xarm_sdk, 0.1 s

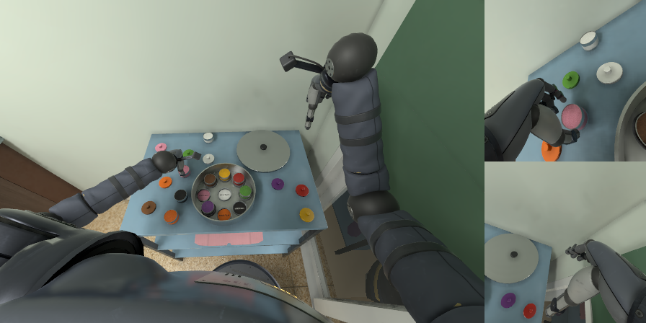R 574 -54 372, 0 0 -100, 100 0 0, 96, tips 15 -12 123, 21 106 124, 4 106 125, -13 107 122, -28 104 102. L 465 388 49, 0 0 -100, -86 -51 0, 37, tips 15 -11 124, 15 -82 126, 6 -43 74, -10 -40 66, -22 -39 60. Base. Camera 119 20 719, 55 15 -82, 27 -96 0
right.set_servo_cartesian([573.8, -53.6, 371.8, -180.0, 0.0, 90.0])
right.set_gripper_position(850)
right.move_thumb(14.9, -12.0, 123.1)
right.move_index(21.1, 105.7, 124.2)
right.move_middle(3.9, 106.3, 125.3)
right.move_ring(-12.5, 106.7, 121.6)
right.move_little(-28.2, 104.4, 102.2)
left.set_servo_cartesian([465.3, 388.2, 48.9, -180.0, 0.2, -59.6])
left.set_gripper_position(328)
left.move_thumb(15.2, -10.7, 124.3)
left.move_index(15.2, -82.2, 125.6)
left.move_middle(6.4, -43.2, 74.1)
left.move_ring(-9.8, -39.9, 66.0)
left.move_little(-21.7, -38.8, 59.6)
base.move(0.0, 0.0, 0.0)

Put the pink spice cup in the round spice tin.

right.set_servo_cartesian([573.8, -53.7, 371.9, -180.0, 0.0, 90.0])
left.set_servo_cartesian([464.4, 388.1, 34.7, -180.0, 0.1, -59.8])
left.set_gripper_position(269)
left.move_thumb(15.2, -15.2, 124.3)
left.move_index(15.2, -77.8, 125.6)
left.move_middle(6.4, -43.2, 74.2)
left.move_ring(-9.9, -39.9, 65.5)
left.move_little(-21.5, -38.8, 59.7)
